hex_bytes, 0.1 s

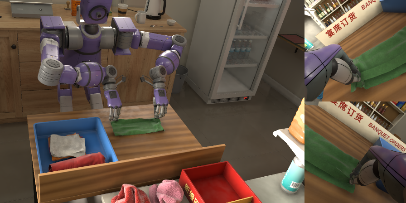R -39 891 1264, 8 99 -11, 35 -13 -93, 0, tips 15 38 126, 20 51 126, 4 48 126, -13 47 122. L 163 890 1328, 0 99 -14, -32 14 94, 0, tips 15 -41 125, 20 -49 125, 4 -49 126, -13 -47 122. Base. Camera 927, 8 52 85, 99 -16 0

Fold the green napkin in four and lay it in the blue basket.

7FC7DF8207E07FC7F7FFF800800800800800800800800800800800800801823826800800800FFF800800800800800800800800800800800800800800800
